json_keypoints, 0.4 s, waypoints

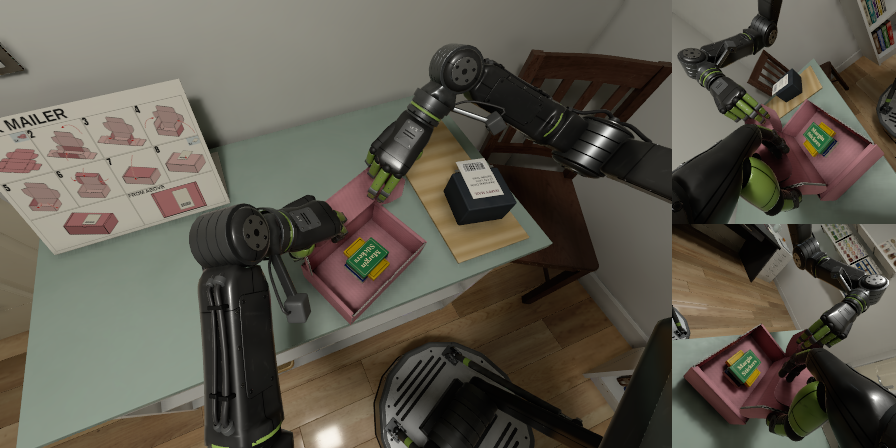R 529 -93 991, 18 8 -98, -17 99 5, 52, tips 15 13 124, 24 80 125, 6 80 125, -10 40 66, -21 39 59. L 530 94 989, 18 -7 -98, 17 98 -4, 52, tips 15 -13 125, 24 -80 126, 7 -80 125, -10 -40 66, -21 -39 60. Base. Camera 344 233 1471, 35 -35 -87, -71 -71 0
{"right": {"points": [507.1, -102.0, 1109.0, 535.0, -128.3, 989.7, 523.1, -57.4, 993.0], "thumb": [14.9, 13.2, 123.9], "index": [23.7, 80.0, 125.5], "middle": [6.4, 80.4, 125.2], "ring": [-10.4, 40.3, 66.2], "little": [-21.1, 39.3, 59.4]}, "left": {"points": [508.8, 102.6, 1106.9, 536.3, 129.3, 987.6, 523.9, 58.1, 990.7], "thumb": [15.1, -12.7, 124.5], "index": [23.7, -80.2, 125.6], "middle": [6.6, -80.0, 125.2], "ring": [-10.1, -40.0, 65.9], "little": [-21.5, -38.9, 59.9]}, "base": [0.0, 0.0, 0.000]}

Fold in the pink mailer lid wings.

{"right": {"points": [506.2, -102.3, 1110.0, 533.9, -127.7, 990.8, 522.4, -58.7, 994.0], "thumb": [15.0, 15.5, 124.9], "index": [23.7, 79.5, 125.5], "middle": [6.4, 80.6, 125.2], "ring": [-10.5, 40.3, 66.2], "little": [-21.3, 39.6, 59.6]}, "left": {"points": [509.0, 102.2, 1106.7, 536.2, 127.5, 987.5, 524.5, 59.3, 990.4], "thumb": [15.9, -16.1, 124.5], "index": [23.8, -80.0, 125.6], "middle": [6.1, -80.3, 125.8], "ring": [-10.1, -39.9, 65.9], "little": [-21.2, -38.9, 59.9]}}
